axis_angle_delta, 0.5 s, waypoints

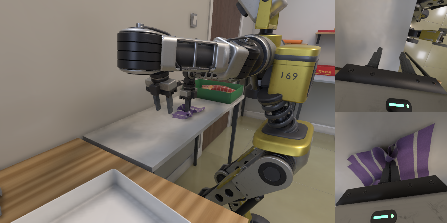R 415 -126 14, 1 0 -100, 0 -100 0, 3. L 312 219 143, 0 -20 -98, -100 1 0, 49. Base. Camera -150 805 413, 57 -74 -35, -79 -61 1

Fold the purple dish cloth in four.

right position: -0.1 -0.1 1.0; rotation: -0.47 0.72 0.52 1.0; gripper: 0.5
left position: 0.0 0.0 0.0
base: 0.0 0.0 0.0
